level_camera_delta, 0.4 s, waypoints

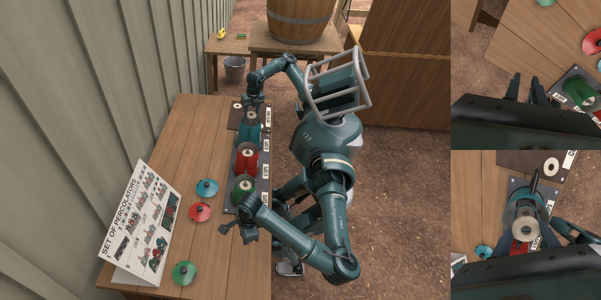R 137 879 1109, 0 100 0, 94 0 33, 54. L 69 881 426, -1 100 0, -25 0 97, 24. Base. Camera 1103, 0 72 69, 100 0 0

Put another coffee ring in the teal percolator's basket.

R499526499500500500496 L500500500500500500501 B500500500
